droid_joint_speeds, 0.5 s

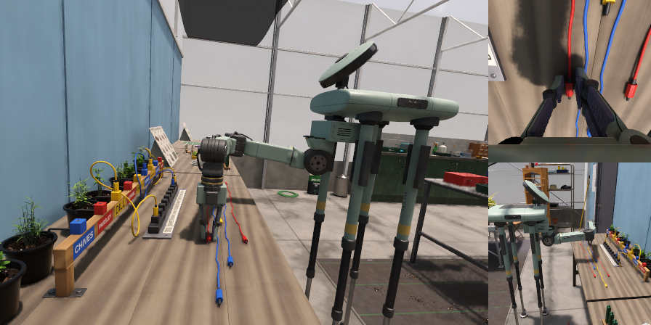R joints 12 97 -88 93 97 -90 -11, 671 318 841, 0 3 -100, -100 -4 0, 19. Torso joints 613. Base. Camera 682 1023 1174, -14 -98 -16, -99 13 8

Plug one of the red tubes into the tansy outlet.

[0.00, 0.00, 0.00, 0.00, 0.00, 0.00, 0.00, 1.00, 0.000, 0.000, 0.000, 0.000]
